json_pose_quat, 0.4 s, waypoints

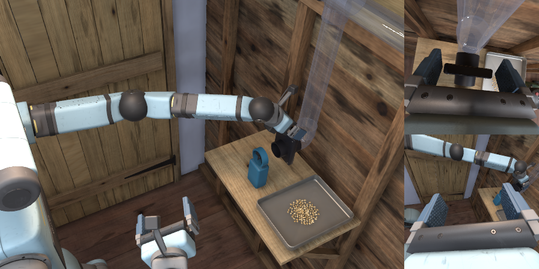R 367 -254 425, 35 93 -10, 87 -28 40, 94. L 907 0 236, 74 0 -67, 0 -100 1, 94. Camera 214 -709 1140, 33 63 -71, 89 -46 0
{"right": {"position": [0.367, -0.254, 0.425], "rotation": [0.263, -0.509, -0.538, -0.619], "gripper": 0.094}, "left": {"position": [0.907, 0.000, 0.236], "rotation": [0.003, 0.915, 0.003, 0.404], "gripper": 0.094}}

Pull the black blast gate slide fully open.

{"left": {"rotation": [0.003, 0.915, 0.002, 0.403], "gripper": 0.061}}
